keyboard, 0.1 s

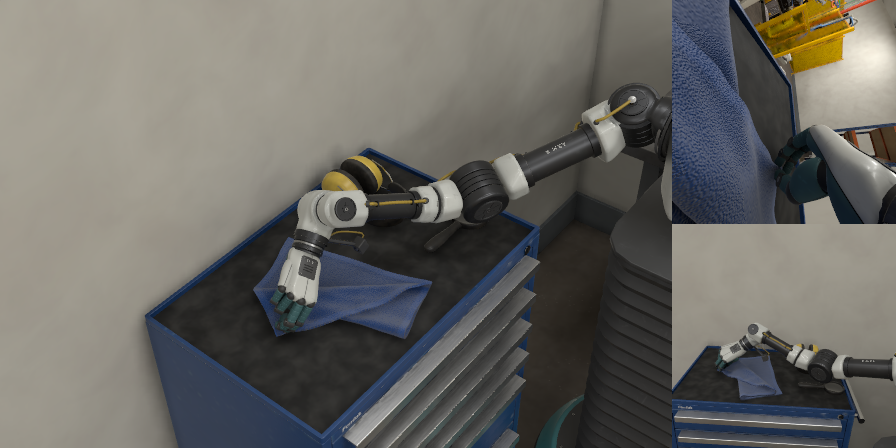R -167 1325 1249, -55 81 -19, 15 -13 -98, 0, tips 16 42 121, 23 58 124, 6 55 123, -10 41 57, -22 41 52. Camera 1345, -3 66 75, 100 5 0

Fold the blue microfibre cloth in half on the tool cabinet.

> r9 w2 e1 index 0 -1 0 ring 0 1 -1
